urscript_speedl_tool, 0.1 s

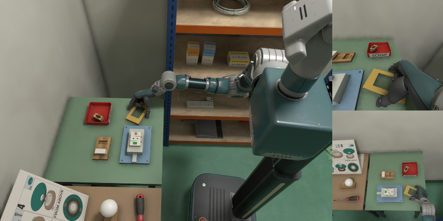R -115 976 701, -24 84 -49, -90 1 44, 62, tips 15 -6 124, 15 99 126, 6 43 74, -10 40 66, -21 39 59. Camera 992, 2 81 59, 100 -2 0

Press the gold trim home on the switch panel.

speedl(in_tool([0.000, 0.000, 0.000, 0.00, 0.00, 0.00]), a=5)
rq_move(125)
set_thumb([0.000, 0.026, 0.000])
set_index([0.000, -0.024, 0.000])
set_middle([0.000, 0.000, 0.000])
set_ring([0.000, 0.000, 0.000])
set_little([0.000, 0.000, 0.000])
